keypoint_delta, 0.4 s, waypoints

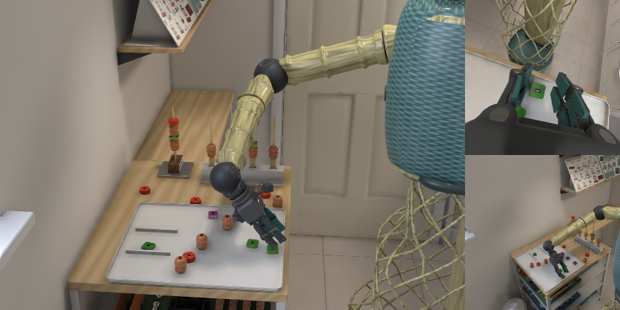R 119 987 1544, 61 79 -1, -2 0 -100, 46. Base. Camera 1049, 0 43 90, 100 0 0

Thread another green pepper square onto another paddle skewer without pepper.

R500525501499500499499500499 B500500500
